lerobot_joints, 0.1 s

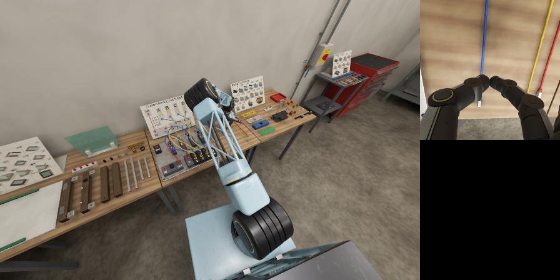R joints -11 65 -43 82 48 46 32, 833 -227 979, 7 -10 -99, 22 -97 12, 0, tips 0 -12 176, 30 125 157, 0 9 179, -30 125 156. Torso joints 686. Base. Head -17 49. Camera 14 180 1835, 63 -20 -75, -30 -96 0
{"j1.pos": -10.6, "j2.pos": 65.1, "j3.pos": -42.5, "j4.pos": 81.7, "j5.pos": 48.3, "j6.pos": 46.2, "j7.pos": 32.1, "grip.pos": 0, "thumb_x.pos": 0.0, "thumb_y.pos": -12.1, "thumb_z.pos": 176.4, "index_x.pos": 30.3, "index_y.pos": 124.7, "index_z.pos": 156.6, "middle_x.pos": 0.0, "middle_y.pos": 8.7, "middle_z.pos": 178.6, "ring_x.pos": -30.3, "ring_y.pos": 125.0, "ring_z.pos": 156.5, "t1.pos": 686.1, "forward.pos": 0.0, "left.pos": 0.0, "turn_left.pos": 0.0, "pan.pos": -17.2, "tilt.pos": 48.7}

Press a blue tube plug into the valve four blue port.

{"j1.pos": -12.6, "j2.pos": 67.6, "j3.pos": -43.5, "j4.pos": 82.7, "j5.pos": 47.6, "j6.pos": 44.5, "j7.pos": 35.6, "grip.pos": 0, "thumb_x.pos": 0.0, "thumb_y.pos": 2.9, "thumb_z.pos": 169.4, "index_x.pos": 30.3, "index_y.pos": 119.6, "index_z.pos": 161.6, "middle_x.pos": 0.0, "middle_y.pos": -14.3, "middle_z.pos": 167.6, "ring_x.pos": -30.3, "ring_y.pos": 118.0, "ring_z.pos": 162.5, "t1.pos": 686.2, "forward.pos": 0.0, "left.pos": 0.0, "turn_left.pos": 0.0, "pan.pos": -17.1, "tilt.pos": 48.7}
